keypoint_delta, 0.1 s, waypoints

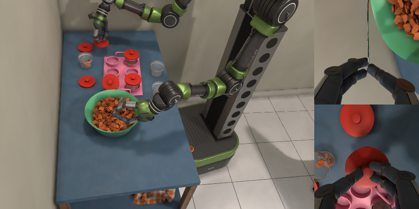R -216 959 1311, -2 100 -6, 51 6 86, 10, tips 0 -14 144, 12 13 146, -12 12 146. L -69 879 715, -98 21 -2, 20 89 -40, 0, tips 0 9 144, 12 -5 146, -12 -5 145. Base. Camera 1839, 8 75 66, 99 -11 0

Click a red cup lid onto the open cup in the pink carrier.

R468487442500501505490500491t500527485i500478490m500478489 L500500499501500500501500500t500475485i500522486m500524486 B500500500
